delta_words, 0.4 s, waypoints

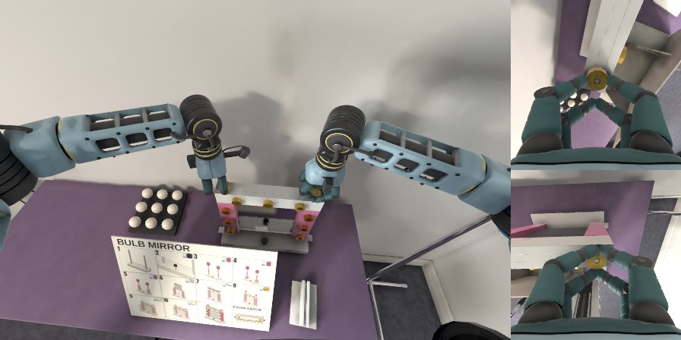R 154 485 296, 0 100 2, 99 0 -12, 0, tips 21 -5 126, 19 12 130, -19 5 126, -19 -4 126. L -102 486 320, 0 100 -2, 19 -2 -98, 20, tips 18 20 130, 19 -17 129, -19 -4 126, -19 5 126. Base. Head -2 52. Camera 1545, 0 79 61, 100 0 0

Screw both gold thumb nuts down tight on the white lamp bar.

R left 12 near 10 tipnear 1 cw 40t498495503i500495499m500501502r500497502 L right 1 up 2 near 3 tipaway 0 close 14t499467483i506544466m500529476r500471476 E501500
